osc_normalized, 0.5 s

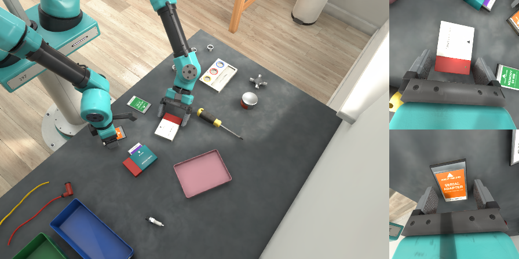R 625 -116 814, 0 0 -100, 92 -39 0, 76. L 747 88 822, 22 -71 -67, -95 -30 0, 87. Camera 1104 -303 1708, -26 40 -88, 76 64 7

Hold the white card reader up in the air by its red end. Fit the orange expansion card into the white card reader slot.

[0.000, 0.000, -0.014, 0.000, 0.000, 0.000, -0.62, 0.002, 0.002, -0.002, 0.000, 0.000, 0.000, -0.85]
